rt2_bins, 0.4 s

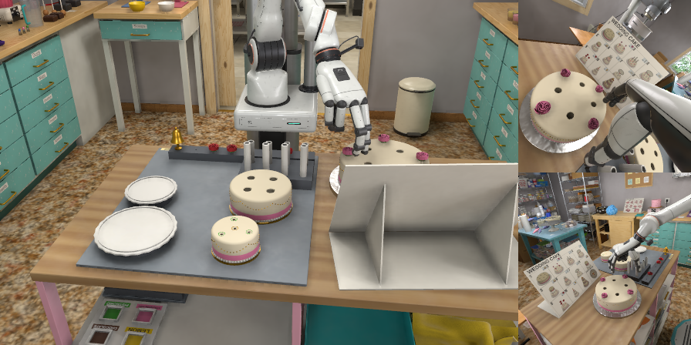R 599 263 143, 0 0 -100, 89 45 -1, 128, tips 21 -9 176, 33 140 178, 9 141 178, -14 57 94, -30 56 85. Base. Camera 1763 181 694, -86 -11 -50, -12 99 -2

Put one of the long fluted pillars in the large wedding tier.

0 138 74 143 128 128 113 85 128 140 128 128 115 128 128 117 128 128 128 128 128 128 128 128 128 128
